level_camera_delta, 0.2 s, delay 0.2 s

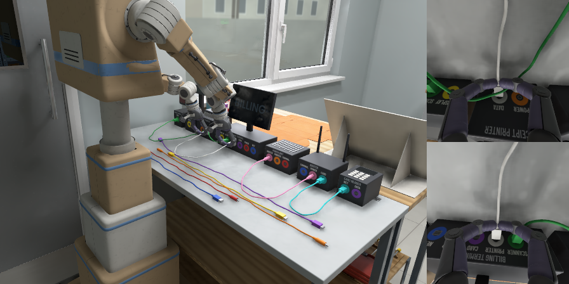R 75 542 1359, 23 96 14, -67 6 74, 1, tips 0 -10 130, 0 8 130. L -42 542 1497, 29 95 12, -66 11 74, 1, tips 0 10 130, 0 -8 131. Base. Camera 1373, 1 36 93, 100 -2 0

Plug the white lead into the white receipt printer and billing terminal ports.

R501498500500500500499t500505497i500492495 L500499501500500499499t500495497i500509495
